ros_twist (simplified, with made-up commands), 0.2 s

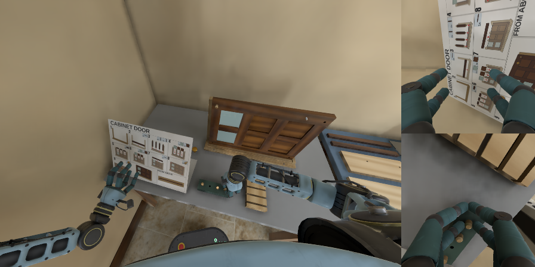R 316 -180 803, 1 0 -100, -99 -13 -1, 0, tips 19 -6 131, 19 7 131, -19 14 131, -19 -14 132. L 412 247 936, 92 -38 0, 0 0 -100, 66, tips 18 41 131, 19 -41 131, -19 -41 131, -19 41 131. Base. Camera 128 -11 1463, 63 -10 -77, -16 -99 0

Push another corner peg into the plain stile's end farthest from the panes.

right_twist: {linear: {x: -0.002, y: 0.001, z: 0.015}, angular: {x: 0.00, y: 0.00, z: 0.00}}
right_gripper: {position: 0.000}
right_thumb: {thumb_x: 0.000, thumb_y: 0.006, thumb_z: 0.002}
right_index: {index_x: 0.000, index_y: -0.004, index_z: 0.002}
right_middle: {middle_x: 0.000, middle_y: -0.006, middle_z: -0.001}
right_ring: {ring_x: 0.000, ring_y: 0.007, ring_z: -0.001}
left_twist: {linear: {x: 0.000, y: 0.000, z: 0.000}, angular: {x: 0.00, y: 0.00, z: 0.00}}
left_gripper: {position: 0.066}
left_thumb: {thumb_x: 0.000, thumb_y: 0.000, thumb_z: 0.000}
left_index: {index_x: 0.000, index_y: 0.000, index_z: 0.000}
left_middle: {middle_x: 0.000, middle_y: 0.000, middle_z: 0.000}
left_ring: {ring_x: 0.000, ring_y: 0.000, ring_z: 0.000}
cmd_vel: {linear: {x: 0.000, y: 0.000}, angular: {z: 0.00}}
